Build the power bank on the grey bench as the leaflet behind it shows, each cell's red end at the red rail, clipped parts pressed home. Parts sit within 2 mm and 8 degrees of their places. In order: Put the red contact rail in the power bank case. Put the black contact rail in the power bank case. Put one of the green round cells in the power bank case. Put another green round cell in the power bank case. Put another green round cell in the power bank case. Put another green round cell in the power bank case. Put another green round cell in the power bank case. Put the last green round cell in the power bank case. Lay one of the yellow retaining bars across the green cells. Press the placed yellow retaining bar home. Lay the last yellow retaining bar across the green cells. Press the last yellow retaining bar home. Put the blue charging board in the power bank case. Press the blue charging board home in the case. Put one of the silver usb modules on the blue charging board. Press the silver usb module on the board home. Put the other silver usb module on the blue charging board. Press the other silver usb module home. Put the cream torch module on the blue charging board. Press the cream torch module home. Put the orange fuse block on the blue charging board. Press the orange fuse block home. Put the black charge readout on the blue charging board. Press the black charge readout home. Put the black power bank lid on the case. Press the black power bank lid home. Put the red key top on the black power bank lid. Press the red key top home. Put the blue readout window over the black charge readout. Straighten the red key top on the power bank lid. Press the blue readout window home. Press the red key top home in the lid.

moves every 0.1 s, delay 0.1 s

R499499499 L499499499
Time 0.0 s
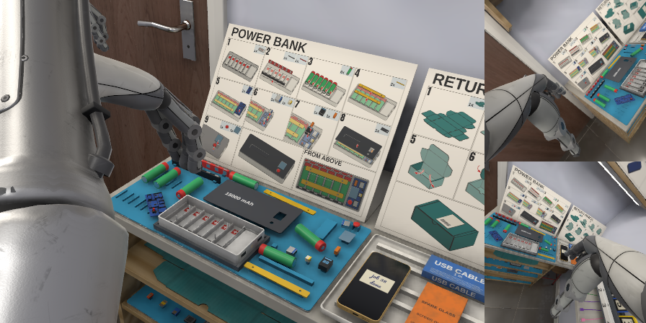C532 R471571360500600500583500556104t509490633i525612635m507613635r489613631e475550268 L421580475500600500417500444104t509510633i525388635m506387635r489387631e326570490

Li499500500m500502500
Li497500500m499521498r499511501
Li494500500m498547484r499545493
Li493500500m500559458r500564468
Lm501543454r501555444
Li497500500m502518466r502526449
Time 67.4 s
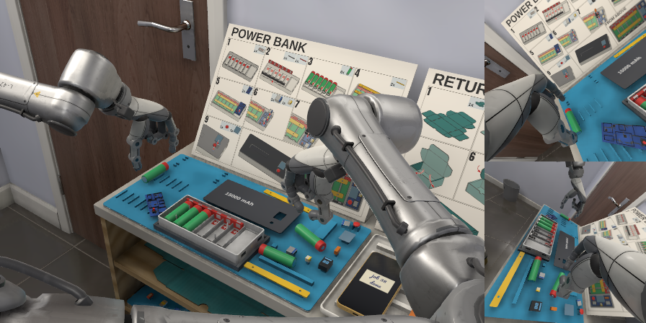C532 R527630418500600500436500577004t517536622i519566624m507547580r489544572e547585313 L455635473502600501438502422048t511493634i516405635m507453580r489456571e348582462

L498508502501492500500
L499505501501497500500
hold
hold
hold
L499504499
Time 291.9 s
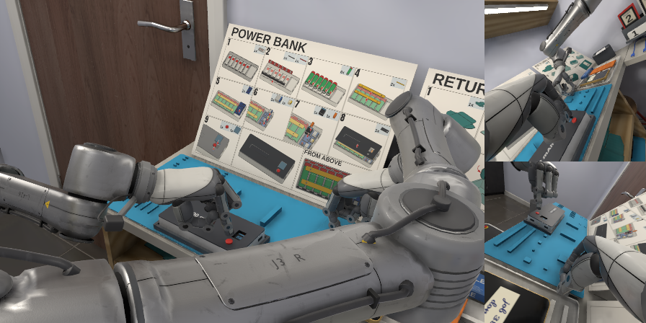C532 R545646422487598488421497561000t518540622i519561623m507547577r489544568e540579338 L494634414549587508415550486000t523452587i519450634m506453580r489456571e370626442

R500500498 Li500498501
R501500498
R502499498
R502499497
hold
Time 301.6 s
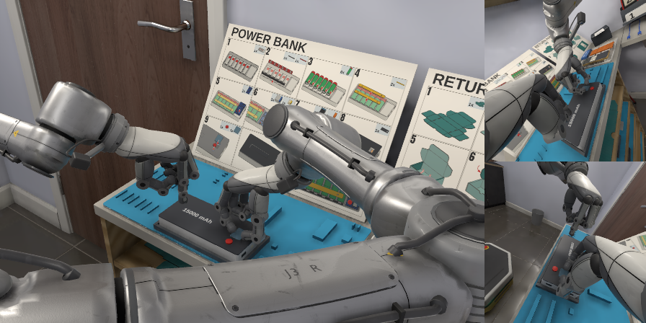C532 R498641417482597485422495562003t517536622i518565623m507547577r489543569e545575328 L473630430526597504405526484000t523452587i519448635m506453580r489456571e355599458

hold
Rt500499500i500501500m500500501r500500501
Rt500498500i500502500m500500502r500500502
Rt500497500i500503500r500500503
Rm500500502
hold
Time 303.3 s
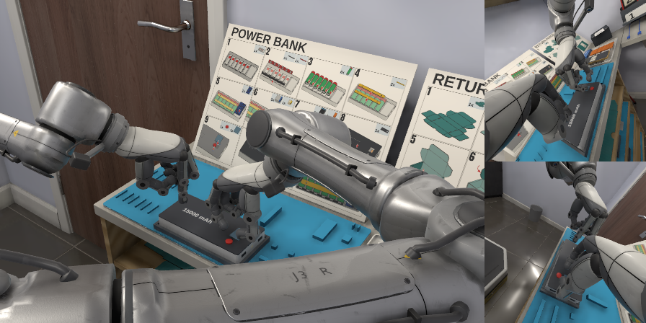C532 R495637414488599494421495562008t517533622i519568623m507547580r489543572e547571322 L473630430526597504405526484000t523452587i519448635m506453580r489456571e355599458

R498503498501500500500
hold
R499499499
hold
Rt501503500i500497500
Rt500501500i500499500r500500499
Rt500501500m500500499r500500498
Rt500502500i500498500m500501500r499500500
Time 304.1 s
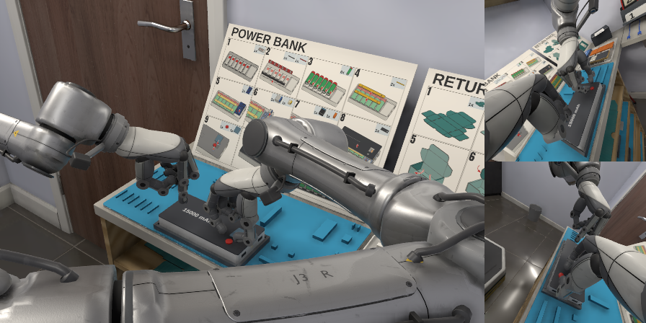C532 R495638414488599495422494562006t517535622i519567623m507547580r489543571e547571321 L473630430526597504405526484000t523452587i519448635m506453580r489456571e355599458

Rt500501500i500499500r499500500
Rm500500499r500500499
Rm500500501r501500501
Rt500501500i500499500m500500499r501500500
R500501499m500500501r500500501
R500504499
R499505499t500501500i500499500m500500499r500500499
R499504499m500500501r500500501
R499503499
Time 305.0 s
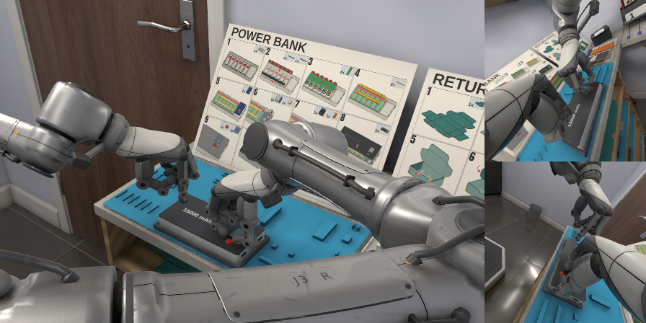C532 R495639414488599495421494562003t517537622i519565624m507547580r489543571e547572321 L473630430526597504405526484000t523452587i519448635m506453580r489456571e355599458

Rr500500501
R499500499
Rt500499500
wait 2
Rt500503500i500497500
Rt500504500i500495500
Rt501504500
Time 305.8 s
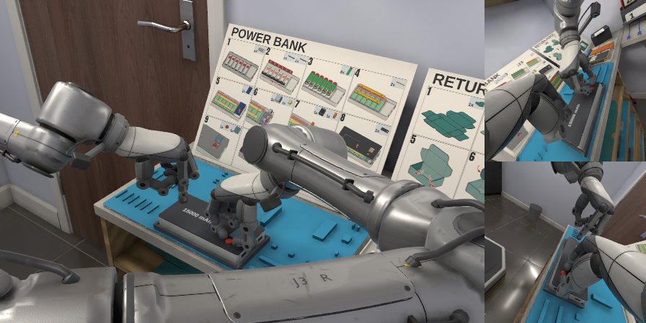C532 R495641414488599495422494562002t517537622i519564624m507547580r489543572e547572321 L473630430526597504405526484000t523452587i519448635m506453580r489456571e355599458

Rt501504500i501495500
Rt501504500i500500499
Rt500501500i500498499
Rt500503498i500495497m500500498r500500498
Rt500504498i501494498m500500496r500500497
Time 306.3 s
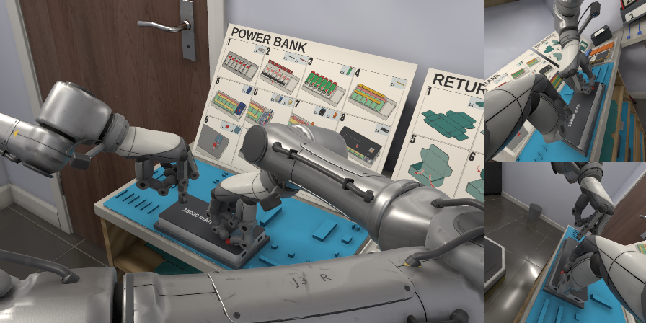C532 R495640414488599495422494562000t518541623i519562624m507547581r489543572e547572321 L473630430526597504405526484000t523452587i519448635m506453580r489456571e355599458

Rr500500497
Rm500500496r500500497
Rm500500497r500500497
Rm500500497r500500497
Rm500500497r500500497
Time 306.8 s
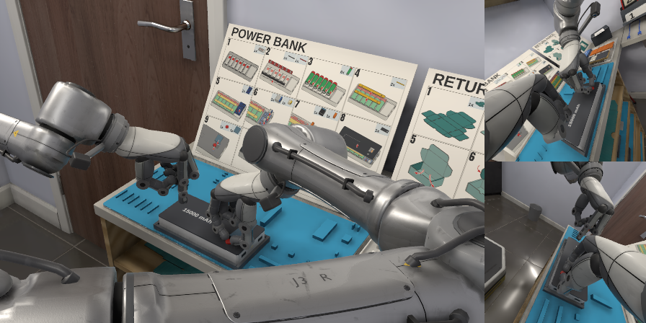C532 R495640414488599495422494562000t518540622i519561624m507547575r489543567e547572321 L473630430526597504405526484000t523452587i519448635m506453580r489456571e355599458

hold
R500499499m500500497r500501497
R500498499
R499497499
R499496499m500501499r500502499
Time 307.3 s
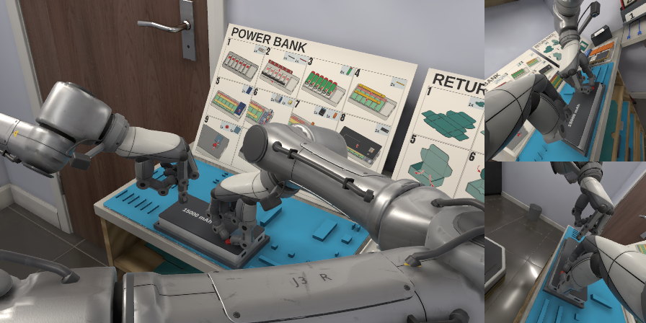C532 R495640414488599495422494562000t518541622i519561624m507547571r489544563e547572321 L473630430526597504405526484000t523452587i519448635m506453580r489456571e355599458

R499495499
hold
R500497499t500503499i500497499
R500498499
Rt500500501i500499501m499499510r500497509
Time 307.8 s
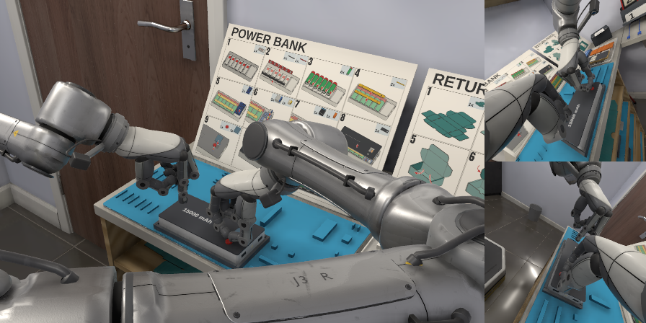C532 R495639414488599495422494562000t519544621i520557623m507548570r489546562e547572321 L473630430526597504405526484000t523452587i519448635m506453580r489456571e355599458

Rt500502501i500498501
Rt500499501i500501501r500498508
Rt500503499i501496498m500500501r500500501
Rt500502499i500497498
Rt500498499i500501499m500501500r500500499
Rt499494500i499507500m500500502r500500501
Rt499493500i499508500
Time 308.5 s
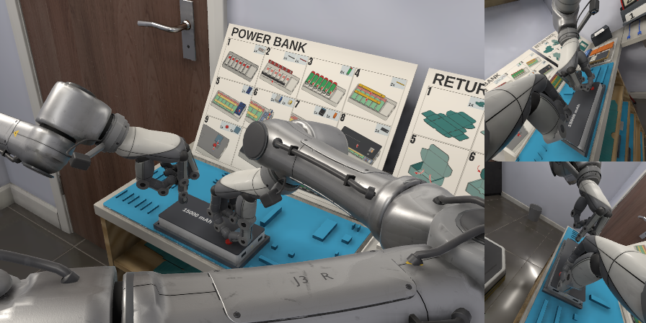C532 R495639414488599495422494562000t519543622i519557623m507547578r489543570e547572321 L473630430526597504405526484000t523452587i519448635m506453580r489456571e355599458

Rm500500501
hold
hold
R499500499
hold
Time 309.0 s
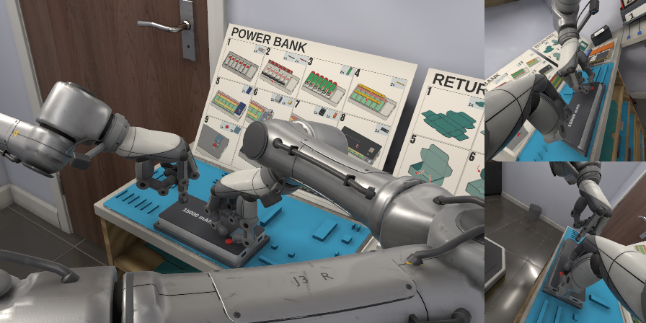C532 R495639414488599495422494562003t517537622i519565623m507547580r489543571e547572321 L473630430526597504405526484000t523452587i519448635m506453580r489456571e355599458

R499500499
R499500500
R499502500
R499503499
hold
R499501499
